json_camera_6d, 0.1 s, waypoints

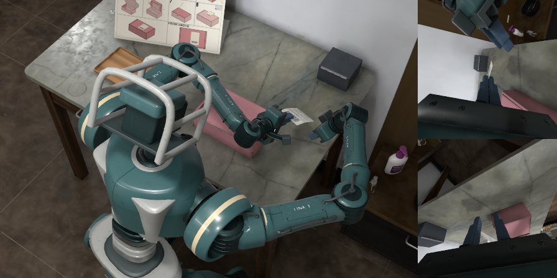R 337 -19 1766, -33 22 92, -74 54 -39, 28. L 245 -66 1736, 66 -26 71, -31 76 57, 0. Base. Camera 1569, -1 -58 -82
{"right": {"position": [0.337, -0.019, 1.766], "rotation": [0.583, 0.812, 0.012, -0.744, 0.540, -0.394], "gripper": 0.028}, "left": {"position": [0.245, -0.066, 1.736], "rotation": [0.685, 0.596, -0.420, -0.314, 0.761, 0.567], "gripper": 0.000}, "base": [0.000, 0.000, 0.000]}

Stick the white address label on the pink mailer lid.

{"right": {"position": [0.337, -0.018, 1.765], "rotation": [0.591, 0.806, 0.009, -0.743, 0.549, -0.384], "gripper": 0.027}, "left": {"position": [0.244, -0.066, 1.735], "rotation": [0.696, 0.588, -0.412, -0.308, 0.763, 0.568], "gripper": 0.000}, "base": [-0.014, 0.013, 0.054]}
